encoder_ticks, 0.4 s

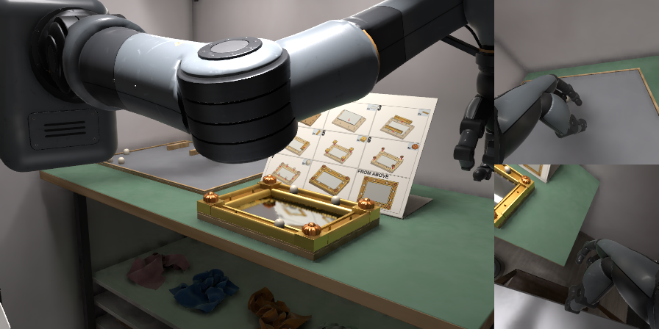R joints 4 82 13 100 84 -96 5, 454 -524 229, -43 -3 -90, 90 8 -43, 28, tips 17 16 108, 27 77 109, 6 44 74, -13 40 66. L joints 19 68 -23 98 44 -64 77, 627 447 100, 14 -26 -96, -72 -69 8, 15, tips 16 -24 123, 25 -68 125, 6 -43 75, -13 -40 66. Torso joints 632. Base. Camera -112 -860 393, 53 81 -25, 84 -55 1
2096,2986,2194,3189,3009,951,2109,28,17,16,108,27,77,109,6,44,74,-13,40,66,2265,2826,1788,3161,2554,1324,2925,15,16,-24,123,25,-68,125,6,-43,75,-13,-40,66,632,0,0,2048

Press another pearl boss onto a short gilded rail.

2096,2985,2193,3189,3008,952,2109,28,18,15,107,27,77,109,6,44,74,-13,40,67,2361,2749,1758,2929,2499,1341,2985,16,16,-24,123,25,-68,125,6,-43,75,-13,-40,66,632,0,0,2048
